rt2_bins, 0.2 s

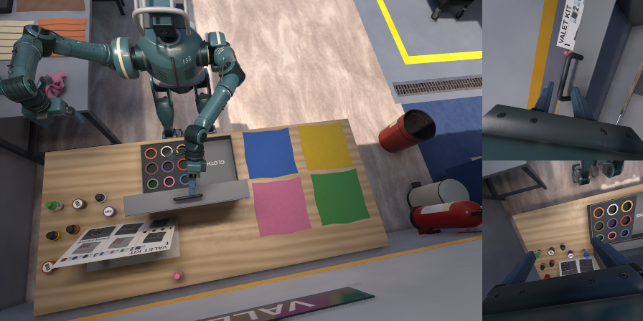R 410 -406 433, 0 0 -100, 0 100 0, 110. L 712 16 379, 74 -21 -64, -66 0 -75, 34. Base. Camera 912 74 1287, -29 15 -94, 18 98 10

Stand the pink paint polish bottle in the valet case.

0 128 128 128 128 128 128 0 140 125 118 128 128 128 175 128 128 128
